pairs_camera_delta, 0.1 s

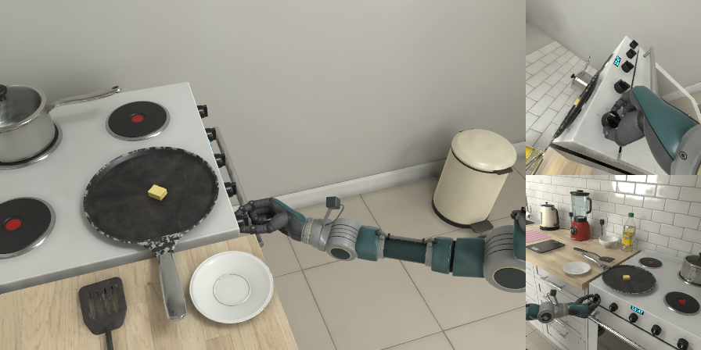R -44 101 1080, -95 21 -22, -30 -63 71, 17, tips 15 25 124, 15 71 125, 6 43 71, -10 40 63, -21 39 57. Camera 1688, 0 -71 -70

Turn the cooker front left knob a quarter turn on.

position x=+0 y=+0 z=+0 rotation rx=-14.6 ry=+3.2 rz=-3.2 grip=-15 thumb thumb_x=+0 thumb_y=+8 thumb_z=-2 index index_x=+1 index_y=-12 index_z=-2 middle middle_x=+0 middle_y=+0 middle_z=-2 ring ring_x=+0 ring_y=+0 ring_z=-2 little little_x=+1 little_y=+1 little_z=-2
